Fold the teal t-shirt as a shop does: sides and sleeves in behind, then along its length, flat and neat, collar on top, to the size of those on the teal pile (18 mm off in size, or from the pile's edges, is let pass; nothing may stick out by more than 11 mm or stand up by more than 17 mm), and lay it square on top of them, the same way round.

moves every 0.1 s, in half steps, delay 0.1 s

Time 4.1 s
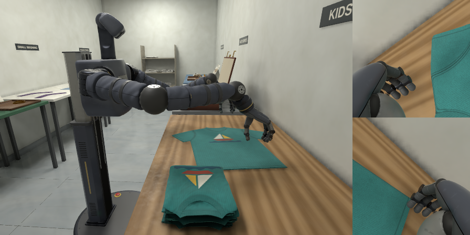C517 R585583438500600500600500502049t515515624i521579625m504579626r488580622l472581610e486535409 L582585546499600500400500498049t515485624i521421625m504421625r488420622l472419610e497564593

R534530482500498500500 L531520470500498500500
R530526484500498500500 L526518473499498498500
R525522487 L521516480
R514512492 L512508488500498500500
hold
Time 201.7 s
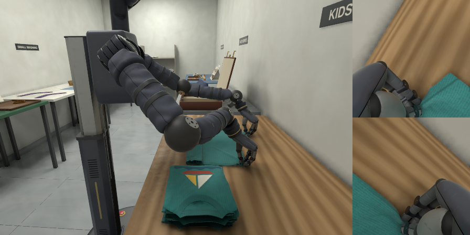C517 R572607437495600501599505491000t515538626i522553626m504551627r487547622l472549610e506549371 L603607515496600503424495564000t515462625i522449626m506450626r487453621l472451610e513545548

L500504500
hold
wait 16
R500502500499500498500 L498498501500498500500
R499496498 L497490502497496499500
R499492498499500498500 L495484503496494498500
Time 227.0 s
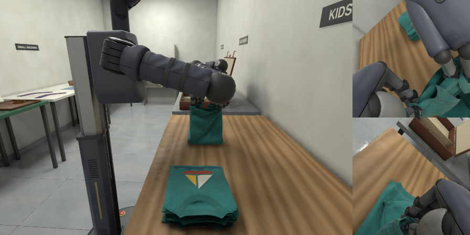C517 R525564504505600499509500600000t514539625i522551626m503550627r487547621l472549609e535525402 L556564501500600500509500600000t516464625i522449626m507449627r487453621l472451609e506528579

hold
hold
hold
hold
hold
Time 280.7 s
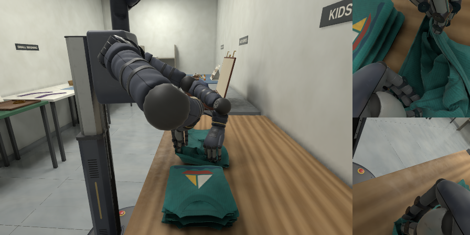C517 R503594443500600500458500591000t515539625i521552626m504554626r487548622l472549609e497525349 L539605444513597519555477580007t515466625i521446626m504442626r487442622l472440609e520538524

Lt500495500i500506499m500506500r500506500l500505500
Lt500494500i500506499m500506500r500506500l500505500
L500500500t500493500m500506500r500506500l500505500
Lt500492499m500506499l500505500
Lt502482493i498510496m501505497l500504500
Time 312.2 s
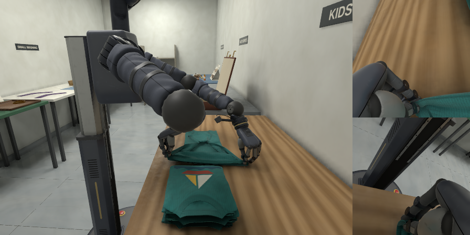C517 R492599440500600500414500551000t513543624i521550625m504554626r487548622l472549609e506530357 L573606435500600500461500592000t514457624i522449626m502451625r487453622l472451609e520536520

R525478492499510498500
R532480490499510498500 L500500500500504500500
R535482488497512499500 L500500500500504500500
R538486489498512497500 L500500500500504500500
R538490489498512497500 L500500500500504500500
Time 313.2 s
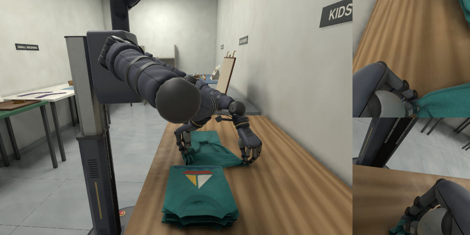C517 R511594434504600496426505568000t513543624i521550625m504554627r487548622l472549609e503523352 L573606435500600500468500595000t514457624i522449626m502451625r487453622l472451609e520537518

R534514491498508497500 L500500500500504500500
R533516492498508497500 L500500500500504500500
R528520492499506498500
R525522494499504498500 L498500501500502500500
R521522496499504498500 L500500500500504500500
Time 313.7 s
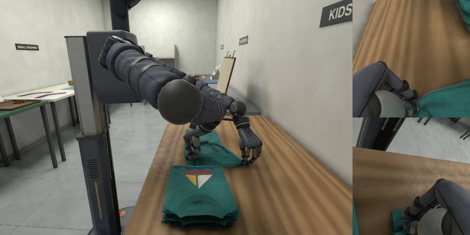C517 R520599432505600495431508572000t513543624i521550625m504554627r487548622l472549609e504524353 L573606435500600500471500596000t514457624i522449626m502451625r487453622l472451609e519537518

R519524496
R516522495499502498500 L500498500500502500500
R512520497 L500498500500502500500
R507512500
R503504501
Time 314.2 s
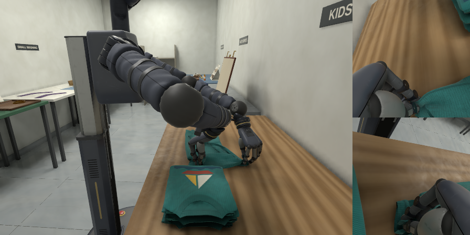C517 R524604431506600494432509573000t513543624i521550625m504554627r487548622l472549609e505526354 L573606435500600500473500596000t514457624i522449626m502451625r487453622l472451609e519537517

R500500500500502500500
hold
hold
hold
R496492500500498500500
R493486500500496500500
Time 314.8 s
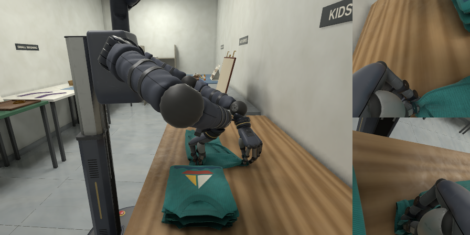C517 R524604431506600494433509573000t513543624i521550625m504554627r487548622l472549609e505526354 L573606435500600500473500596000t514457624i522449626m502451625r487453622l472451609e519537517

R488482500501494502500
R487480501501494502500e502486496
R484478500501494502500
R484478500501492502500
R482482501501492502500
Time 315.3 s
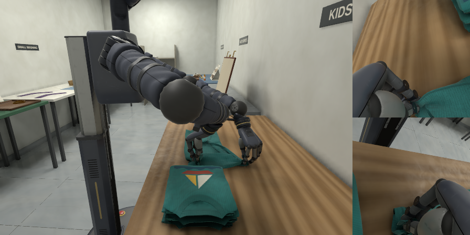C517 R520598431505600495428507569000t513543624i521550625m504554627r487548622l472549609e505523353 L573606435500600500473500596000t514457624i522449626m502451625r487453622l472451609e519537517

R480486503502492503500
R478490502502490503500
R475494501502488503500
R472498503502488503500
R470502504502486503500
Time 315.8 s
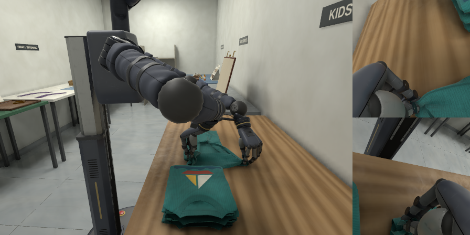C517 R514596432503600497422504563000t513543624i521550625m504554627r487548622l472549609e504523353 L573606435500600500473500596000t514457624i522449626m502451625r487453622l472451609e519537517

R470502504502486503500
R472502503502486503500
R475502501502486503500
R477504500502486503500
R481510500501484502500
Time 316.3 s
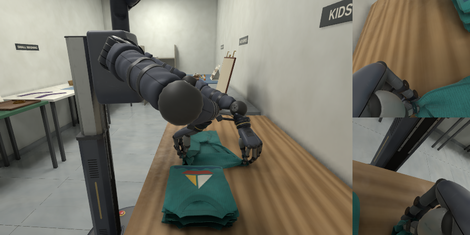C517 R507596433501600499415501552000t512543624i521550625m504555627r487548622l472549609e504524353 L573606435500600500473500596000t514457624i522449626m502451625r487453622l472451609e519537517

R487516498501484502500
R498518497500488500500
R511514495500494500500
R526512493
R537510492
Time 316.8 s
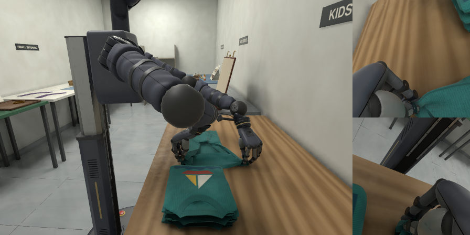C517 R506600432500600500410500543000t512543624i521550625m504555627r487548622l472549609e506526355 L573606435500600500473500596000t514457624i522449626m502451625r487453622l472451609e519537517

R535510493
R527512495
R521512496
R518510499
R511506498
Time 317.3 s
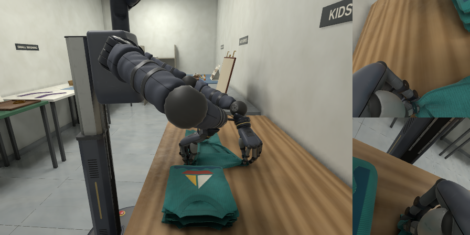C517 R514603430500600500410500543000t512543624i521550625m504555627r487548622l472549609e507527357 L573606435500600500473500596000t514457624i522449626m502451625r487453622l472451609e519537517

hold
hold
hold
R503500501500502500500t507532483i498483492m501488494r500501500l500501500
R506500499500504500500t505515493i499496497m500497497r500508500l499505500
R506500499500506500500t503493499i500510500m500507498r500514500l499515500
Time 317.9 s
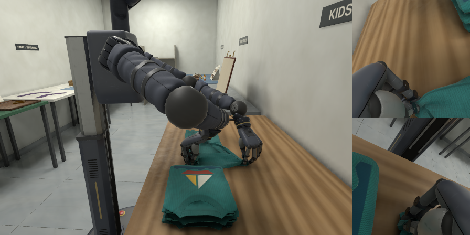C517 R515604430500600500410500544000t512543624i521550625m504555627r487548622l472550609e508528357 L573606435500600500473500596000t514457624i522449626m502451625r487453622l472451609e519537517

R506500499500506500500t503485501i500515501m500510499r500516500l500517500
R506500499500506500500t504482501i500515500m500510499r501510500e501492497
R508500498500506500500t501488501i500509500m500506500r501506500l501506500
R510500497500508500500t500496500i500502499m500502500
R511500495500512500500i500499500
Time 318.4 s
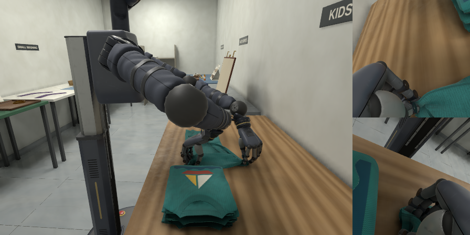C517 R518604429500600500413500550025t515527624i521567625m504566625r488566622l472568610e507527356 L573606435500600500473500596000t514457624i522449626m502451625r487453622l472451609e519537517

R512498497500512500500t500501500
R512498497500512500500
R512500497499512498500
R512498497499514498500
R508490498500512500500
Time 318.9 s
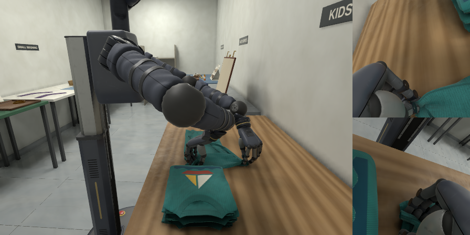C517 R521604428500600500420500560024t515527624i521566625m504566625r488566622l472568610e506526355 L573606435500600500473500596000t514457624i522449626m502451625r487453622l472451609e519537517

R502482499500512500500
R497474499500514500500
R498470497500516500500
R497470495500516500500
R497470495500518500500
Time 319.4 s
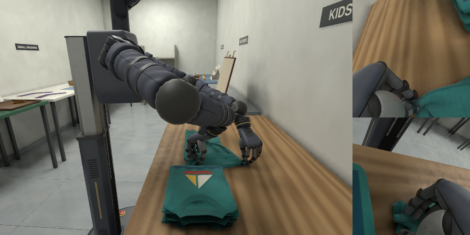C517 R521597427500600500429500570024t515527624i521566625m504566625r488566622l472568610e502522351 L573606435500600500473500596000t514457624i522449626m502451625r487453622l472451609e519537517

R497472495502520499500
R495474491500522500500
R493476488500524500500
R492476486500524500500
R488476484500526500500
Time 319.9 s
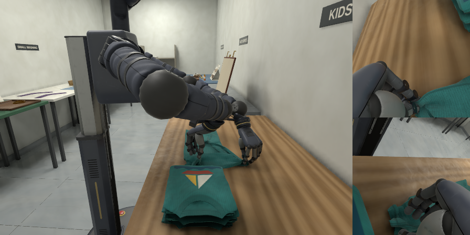C517 R520591425500600500443500582024t515527624i521566625m504566625r488566622l472568610e496518346 L573606435500600500473500596000t514457624i522449626m502451625r487453622l472451609e519537517

R487476482500526500500
R487478478500526500500
R484480474500526500500
R481480472500526500500
R480480470500526500500
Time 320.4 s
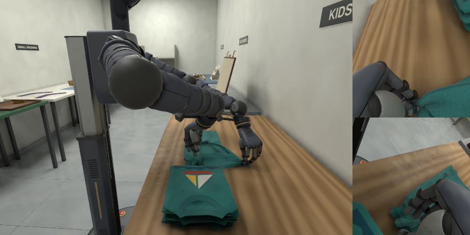C517 R515584419500600500467500594024t515527624i521566625m504566625r488566622l472568610e481510338 L573606435500600500473500596000t514457624i522449626m502451625r487453622l472451609e519537517

R478482467500526500500
R476486465501526502500
R476488465501524502500 L498494501500496500500
R476490465500522500500 L497486499500490500500e509486515
R476492465500522500500 L497480499500488500500
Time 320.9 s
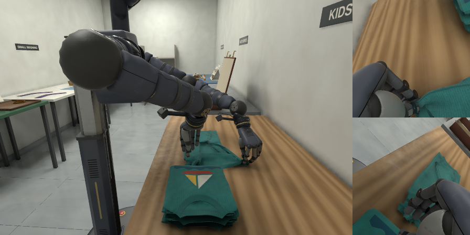C517 R509580409500600500489500599024t515527624i521566625m504566625r488566622l472568610e465500335 L573605435500600500470500595000t514457624i522449626m502451625r487453622l472451609e520536518

R478494467500520500500 L493478497500486500500
R479496469500518500500 L491478496500484500500
R480496470500516500500e450478502 L489478497500484500500
R483498473500514500500 L486478497500484500500
R487498478500512500500 L482478494500484500500
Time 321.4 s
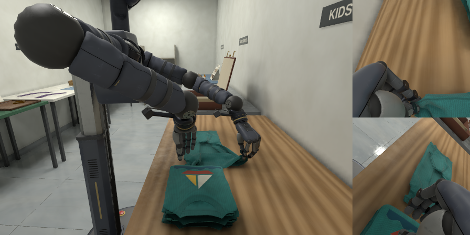C517 R504579402500600500505500600024t515527624i521566625m504566625r488566622l472568610e454493335 L571599434500600500458500591000t514457624i522449626m502451625r487453622l472451609e522532522

R492500486 L477478493500484500500e499502517
R497500495498502501500 L470478493500484500500
L465480493500482500500
L463480492500482500500
L457486491498484501500
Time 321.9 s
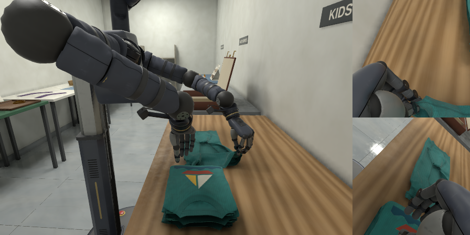C517 R503579399500600500509500600024t515527624i521566625m504566625r488566622l472568610e449491335 L564594433500600500445500583000t514457624i522449626m502451625r487453622l472451609e523531527

L455492492500484500500
L455498492500484500500
L457504491500486500500e487528498
L456510494501488502500e482540497
L456512494501488502500
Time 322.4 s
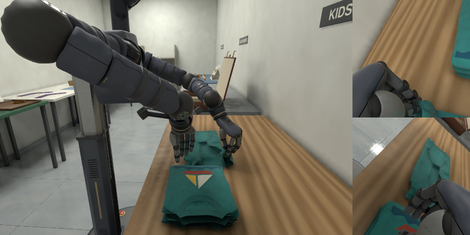C517 R503579399500600500509500600024t515527624i521566625m504566625r488566622l472568610e449491335 L552593430500600500434500575000t514457624i522449626m502451625r487453622l472451609e521535528

L459514494500488500500
L462516495500488500500
L467520496500490500500
L472522496500494500500
L475524497500496500500e480532494
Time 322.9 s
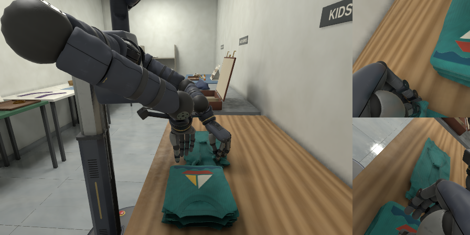C517 R503579399500600500509500600024t515527624i521566625m504566625r488566622l472568610e449491335 L542597429500600500426500568000t514457624i522449626m502451625r487453622l472451609e517543527

L477524497500494500500e471540494
L480524498e476534496
L484522500500496500500
L491514501
hold
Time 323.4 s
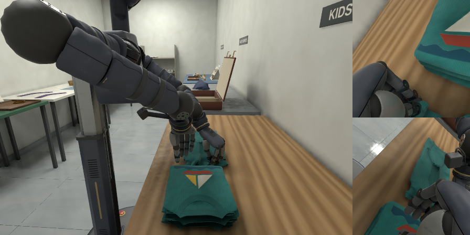C517 R503579399500600500509500600024t515527624i521566625m504566625r488566622l472568610e449491335 L537603429500600500424500565000t514456624i522449626m502451625r487453622l472451609e512551526

hold
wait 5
L501500497500504500500t506467482i496522489m503509495r500499500l500499500
L499500494500510500500t504484492i498509496m502500498r500492500l498493501
L500500493500512500500t502507499i499491500m502487500r500485500l499485501
L500500493500510500500t501518501i499485501m501487500r500483500l500484500
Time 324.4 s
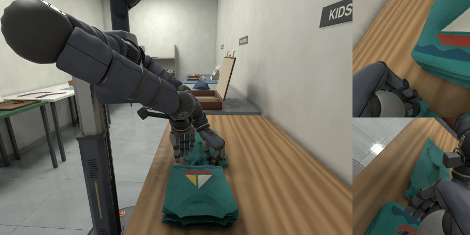C517 R503579399500600500509500600024t515527624i521566625m504566625r488566622l472568610e449491335 L537603428500600500428500569000t513457623i522447626m503445625r487445622l471444610e512550525

L500500493500510500500t502520501i499482500m501485500l501489499
L500498493500512500500t501514501i499490499m501492500r500493500l501494499
L500498493500514500500t500504500i499497499m500496500l501496500
L501498490499516498500i500501499l501497500
L500500488500518500500
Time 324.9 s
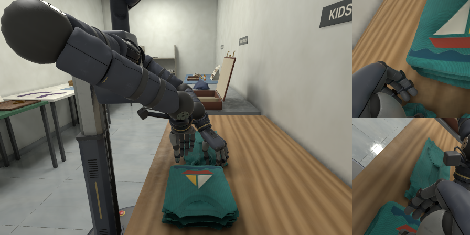C517 R503579399500600500509500600024t515527624i521566625m504566625r488566622l472568610e449491335 L537603425500600500436500577028t515475624i521432625m504432625r487432622l472431609e513548525

L500500488500518500500t500499500e500496493
L500500488500520500500e496502493
L500496488500518500500e499502494
L501482495500512500500e506494499
L504468500500508500500
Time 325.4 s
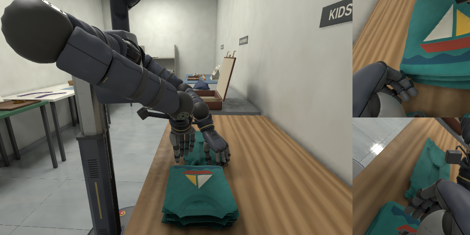C517 R503579399500600500509500600024t515527624i521566625m504566625r488566622l472568610e449491335 L537603422500600500449500586027t515474624i521432625m504432625r487432622l473430609e513548523

L506458506500506500500
L505454509500506500500
L506458513500506500500
L507464515
L508472521498498501500
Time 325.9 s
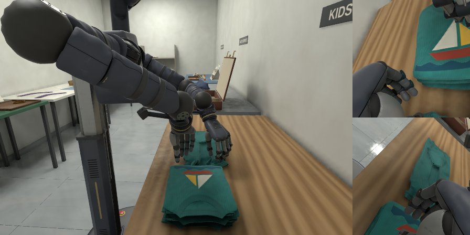C517 R503579399500600500509500600024t515527624i521566625m504566625r488566622l472568610e449491335 L538591425500600500454500589027t515474624i521432625m504432625r487432622l473430609e517542526

L506478522498494501500
L503490517500494500500
hold
hold
hold
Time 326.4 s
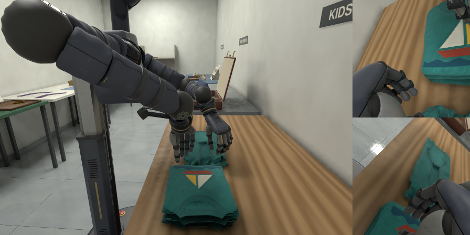C517 R503579399500600500509500600024t515527624i521566625m504566625r488566622l472568610e449491335 L539588428500600500451500587027t515474624i521432625m504432625r487432622l473430609e518542529

L501492518500496500500t500509500i500491500m500491500r500491500l500491500
L503484540500490500500t500518500i500483500m500484500r500484500l500482500
L504480556500486500500t500523500i500478500m500482501r500479500l500479498
L502482562500486500500m500484500l500486498
L500484570501486502500r500491499e495492561
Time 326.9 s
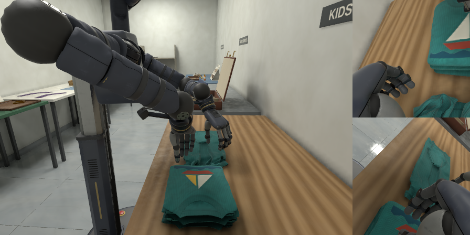C517 R503579399500600500509500600024t515527624i521566625m504566625r488566622l472568610e449491335 L540585437500600500445501583065t515493625i521413625m504415626r487413622l472410609e518542536

L502486576501486502500i500498500l500499500e492490568
L500488582500484500500l500499500e485492572
R499500503 L501488586500484500500
R504502507 L498490590500484500500
R510502513 L497492588501484502500
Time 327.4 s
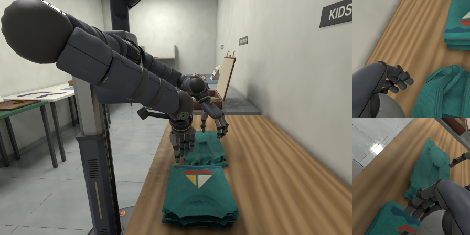C517 R503579400500600500509500600024t515527624i521566625m504566625r488566622l472568610e450491335 L540581460500600499432501573076t515499624i521408625m504408625r487408621l472407608e512540559

R515502517 L498496585501486502500
R517504520 L500498582503484501500
R518504522 L500498577502482499500
R520504525 L500500573500482500500
R521504527 L499504571500480500500e462488553
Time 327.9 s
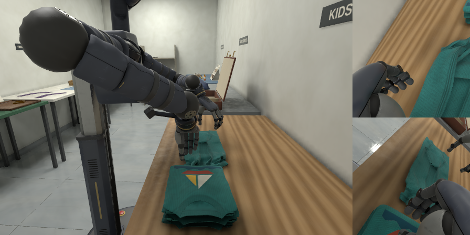C517 R508580405500600500509500600024t515527624i521566625m504566625r488566622l472568610e457495334 L540581482500600500421500562076t515499624i521408625m504408625r487408621l472407608e502538576

R524506528 L499504568500478500500
R525506529 L501506567500480500500
R526506531 L500510566501480502500
R526504531 L499512564501480502500
R527504533 L498512562500480500500
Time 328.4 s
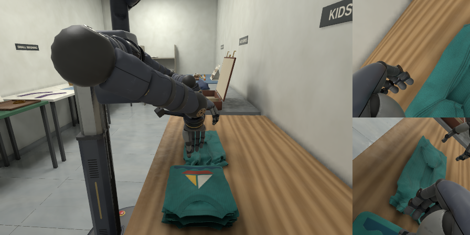C517 R514582413500600500509500600024t515527624i521566625m504566625r488566622l472568610e468502335 L540583500500600500411500546076t515499624i521408625m504408625r487408621l472407608e491536588

R527506533 L499514559500480500500
R526506531 L499516559500480500500
R526506531 L499516557500482500500
R526506531 L499516552502482499500
R525506529 L498518550501484502500e473484521
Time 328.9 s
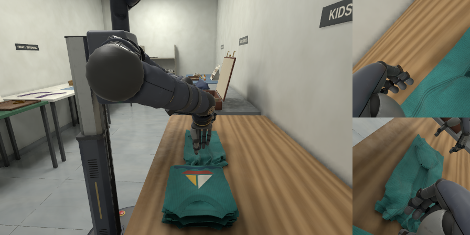C517 R521583421500600500509500600024t515527624i521566625m504566625r488566622l472568610e477507337 L540586514500600500405500531076t515499624i521408625m504408625r487408621l472407608e482535595

R524504528 L499518548500484500500
R524504528 L499518545500484500500
R521504527 L497518542500486500500
R519504524 L498518539500488500500
R517504520 L499516533500488500500
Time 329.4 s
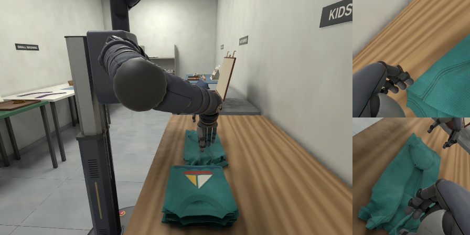C517 R527585428500600500509500600024t515527624i521566625m504566625r488566622l472568610e486513340 L539591526500600500401500517076t515499624i521408625m504408625r487408621l472407608e475532600

R513502518502500499500 L500514531502488499500
R511502514 L499512526500490500500
R507502508 L498508515
hold
R500500500
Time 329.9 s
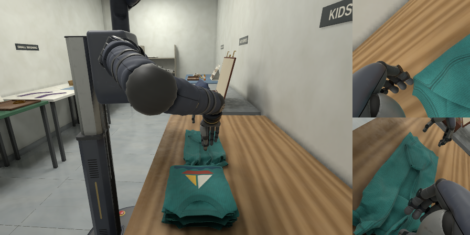C517 R530585432500600500509500600024t515527624i521566625m504566625r488566622l472568610e491515343 L539594532500600500400500509076t515499624i521408625m504408625r487408621l472407608e470531602

hold
R500500500500502500500t500495500i500505500m500504500r500505500l500505500
R500500500500508500500t500487500i500514500m500513500r500513500l500513500
R499500498500514500500t500479500i500521500m500520500r500521500l499521499 L500502500
R499502498500518500500t500475500i500525500m500525500r500519501l500520498 L500504500
R499502498500522500500t500478500i500524500m500526500r500521500l501519494
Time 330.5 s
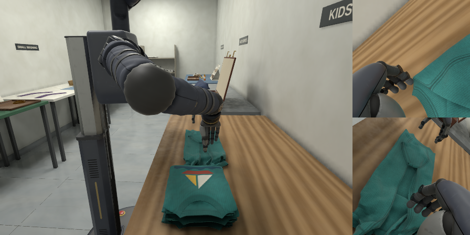C517 R530586432500600500516500599057t515511625i521583626m504583625r488583622l472586609e490515342 L539594532500600500400500509076t515499624i521408625m504408625r487408621l472407608e470531602

R499502498500526500500t500482499i500516499m500519500r500520499l501512495 L500504500
R499504498500528500500t500488498i500508498l500508496 L500504500
R499506498500530500500i500503499l499507497 L500504500
R501506497500532500500 L500504500
R501506497500534500500 L500504500
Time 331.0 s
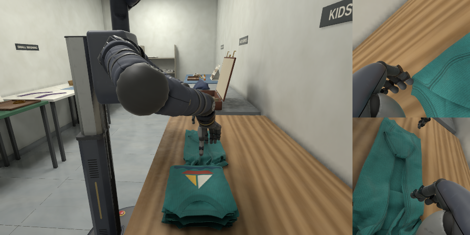C517 R530587431500600500543500590096t515488623i521604625m504606625r488606622l472602603e487515341 L539596532500600500400500509076t515499624i521408625m504408625r487408621l472407608e470532601

R501506497500534500500l500502499 L500504500
R499508498500536500500 L500506500
R499508498500538500500 L500506500
R499508498500538500500e502510503 L500506500
R501508497499538498500 L498504501
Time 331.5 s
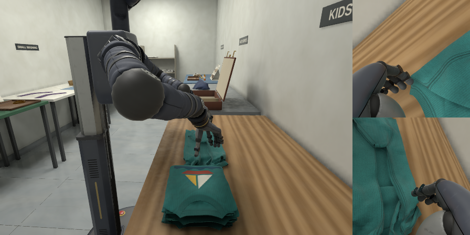C517 R530589431500600500571500571096t515487623i521606624m504606625r488606622l472604602e485518341 L539597532500600500400500509076t515499624i521408625m504408625r487408621l472407608e470532601

R501508497499538498500 L498504501
R499510498500538500500 L500504500
R499512498500538500500 L500506500
R499512498500538500500 L500506500
R499512498500534500500 L500504500
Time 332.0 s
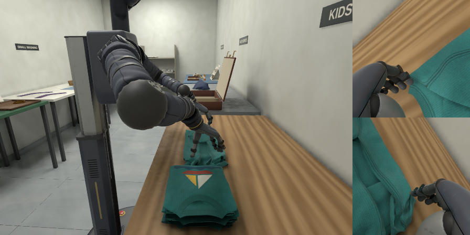C517 R530592430500600500591500542096t515487623i521606624m504606625r488606622l472604602e487524343 L539598532500600500400500509076t515499624i521408625m504408625r487408621l472407608e470533601

R499510498500530500500 L500504500
R499512498500528500500 L500504500
R499512498500528500500 L500504500
R499514498500526500500 L500504500
R498512501500524500500 L500504500
